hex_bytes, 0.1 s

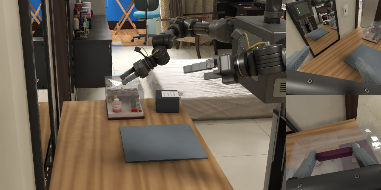R -86 582 1812, -84 53 -12, -14 1 99, 80. L 162 333 1103, -80 32 50, 59 38 71, 110. Base. Camera 1577, 0 34 94, 100 -1 0

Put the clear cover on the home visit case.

7C78058238008008005D9800800800800800800000800800800
